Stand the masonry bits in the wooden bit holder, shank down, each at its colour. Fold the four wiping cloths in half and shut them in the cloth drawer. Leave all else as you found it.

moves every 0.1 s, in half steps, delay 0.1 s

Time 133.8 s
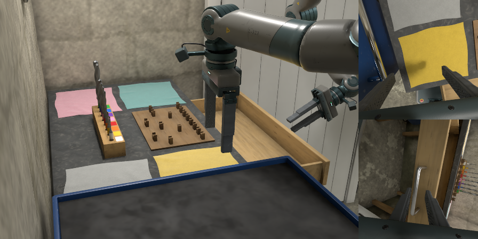C524 R606655587416547474455412487035e625570656 L526607464500600500481500598118e582536400

R511402441 L503514495500532500500
R488408432500500500503 L503514495500534502496
R459424424500500498500 L503514495500534502500
R437440423500500498503e457508481 L503516495500534500495
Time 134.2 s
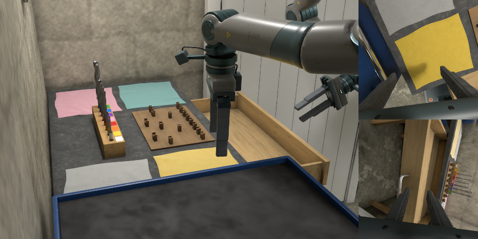C524 R608641578416548475454412487043e625569657 L526609463500600500499500600110e583536400

R418460425501500496500e445510472 L503516497500534500500
R405476429501500496500e435510468 L503516497500534500496
R400486430502500492500e431506467 L503516497500534500500
R400490434503500488504e429504467 L505516495500534500496
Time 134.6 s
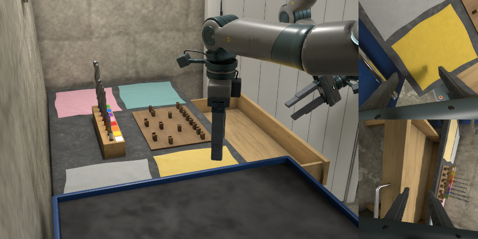C524 R593634565417551476451414486046e615571652 L526613462500600500520500598101e583535399

R402490432503498484500e426500466 L503516497500534500500
R402488434504498480500e420498462 L503516495500534502496
R404486432507498477500e415494459 L503516497500534502500
R404484432508500471503e408490454 L505518497500534500495
